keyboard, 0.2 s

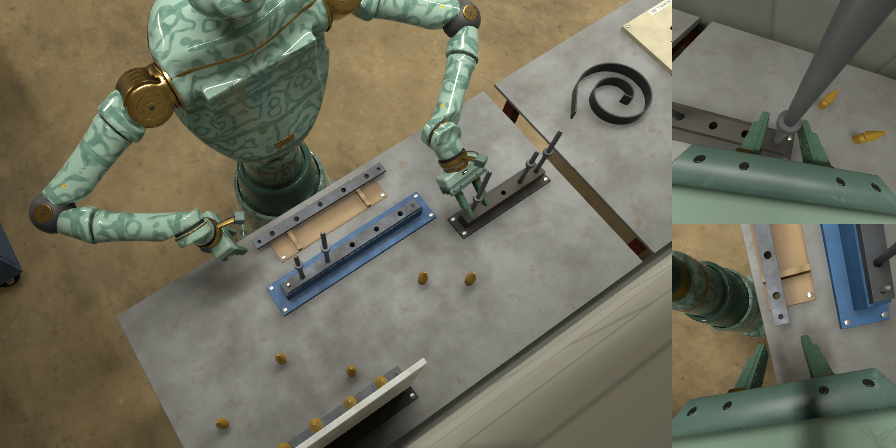R -302 1304 483, 29 94 19, 55 0 -84, 47. L 294 1290 561, 46 64 -61, -79 0 -61, 39. Base. Camera 1394, -4 93 37, 100 4 0

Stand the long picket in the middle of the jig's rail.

L> r1 x33
